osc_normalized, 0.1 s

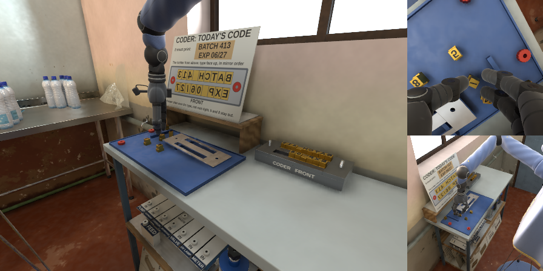R 645 88 64, -1 12 -99, 55 83 10, 18, tips 0 -21 176, 15 19 178, -15 20 178. Base. Camera 313 -606 320, 58 73 -36, 78 -63 -2

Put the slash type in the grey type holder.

[-0.001, -0.004, -0.034, 0.001, -0.005, 0.008, 0.76, 0.000, 0.000, 0.000, 0.000, 0.000, 0.000, 0.000, 0.000, 0.000, 0.000, 0.000, 0.000]
